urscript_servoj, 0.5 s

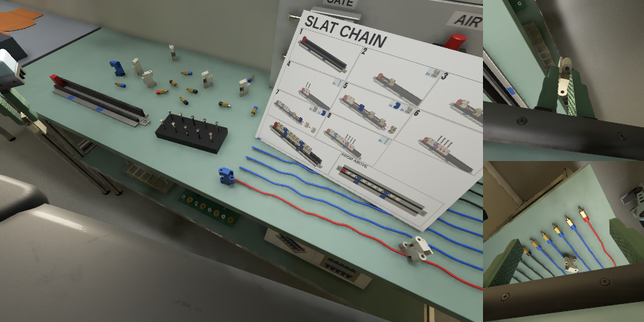R joints -7 79 59 107 88 -115 -51, 337 -575 156, 1 1 -100, -86 51 0, 110. L joints 96 95 -59 104 94 -98 54, 374 562 128, 1 -1 -100, -70 71 -1, 13. Torso joints 393. Base. Head 17 54. Camera 189 20 436, 56 17 -81, 30 -96 0
servoj([-0.1177, 1.3751, 1.0358, 1.8606, 1.5375, -2.0090, -0.8971]) # right
rq_move(0) # right
servoj([1.6796, 1.6614, -1.0370, 1.8154, 1.6471, -1.7059, 0.9490]) # left
rq_move(224) # left
set_torso([0.393])
set_base([0.000, 0.000, 0.0000])
set_head([0.3011, 0.9493])

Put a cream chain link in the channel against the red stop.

servoj([-0.1178, 1.3759, 1.0356, 1.8616, 1.5379, -2.0090, -0.8955]) # right
servoj([1.6791, 1.6609, -1.0373, 1.8130, 1.6476, -1.7056, 0.9468]) # left
rq_move(255) # left
set_base([0.028, 0.054, -0.0317])
set_head([0.3011, 0.9468])
